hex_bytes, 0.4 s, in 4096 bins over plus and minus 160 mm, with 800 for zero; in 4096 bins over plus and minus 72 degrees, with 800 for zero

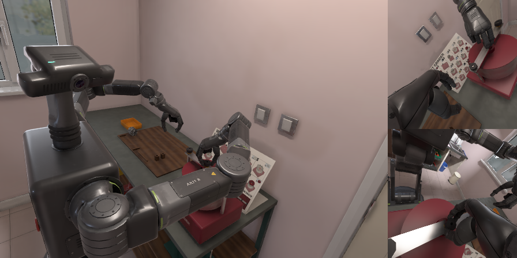R 102 524 781, -1 100 1, -99 -1 13, 23, tips 16 27 124, 24 65 126, 5 64 124, -10 43 56, -22 42 51. L -73 465 960, 0 100 0, -99 0 -15, 41, tips 15 -19 124, 24 -75 126, 7 -75 125, -10 -40 66, -22 -39 60. Base. Camera 812, 4 43 90, 100 -8 0

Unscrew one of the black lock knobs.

8017FC7FD7F77FF6F4BA97F66D885281689B82A7FD87E8258008008008008008007FE803800800800800922800800800800800800800800800800800800800800800800800800
